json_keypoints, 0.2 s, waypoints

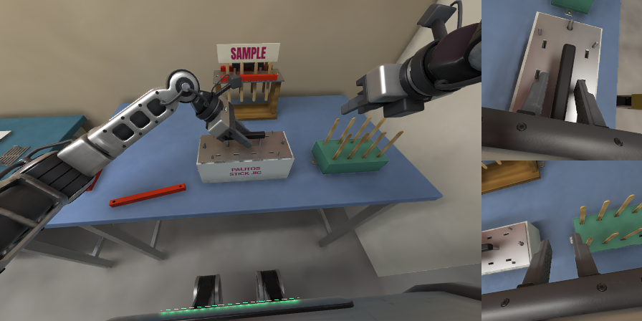R 413 -278 248, 62 1 -79, 1 -100 0, 29. L 462 -47 133, 1 -68 -74, -100 0 0, 36. Base. Head -4 50. Camera 117 -5 444, 64 -4 -76, -7 -100 0
{"right": {"points": [339.0, -278.6, 342.7, 412.9, -253.5, 248.3, 413.2, -302.0, 248.2]}, "left": {"points": [461.1, 34.0, 221.2, 433.9, -47.1, 132.6, 489.5, -46.9, 132.8]}, "base": [0.0, 0.0, 0.000], "head": [-0.069, 0.871]}

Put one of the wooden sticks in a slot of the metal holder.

{"right": {"points": [338.7, -278.5, 342.7, 412.6, -253.5, 248.3, 412.9, -302.0, 248.2]}, "left": {"points": [460.8, 39.6, 237.3, 433.6, -41.5, 148.7, 489.3, -41.3, 148.9]}}
